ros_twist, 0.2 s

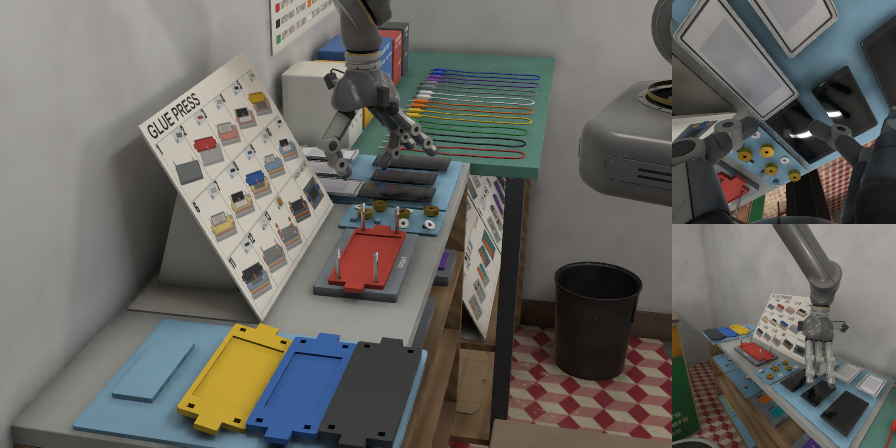R 618 -128 57, -3 0 -100, -41 -91 1, 61, tips 0 -43 167, 30 124 158, 0 41 169, -30 125 157. Base. Camera -162 1225 616, 49 -78 -39, -85 -52 -1

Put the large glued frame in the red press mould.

twist: {linear: {x: 0.034, y: 0.008, z: 0.002}, angular: {x: 0.02, y: -0.06, z: 1.25}}
gripper: {position: 0.061}
thumb: {thumb_x: 0.000, thumb_y: 0.000, thumb_z: 0.000}
index: {index_x: 0.000, index_y: 0.000, index_z: 0.000}
middle: {middle_x: 0.000, middle_y: 0.000, middle_z: 0.000}
ring: {ring_x: 0.000, ring_y: 0.000, ring_z: 0.000}
cmd_vel: {linear: {x: 0.000, y: 0.000}, angular: {z: 0.00}}
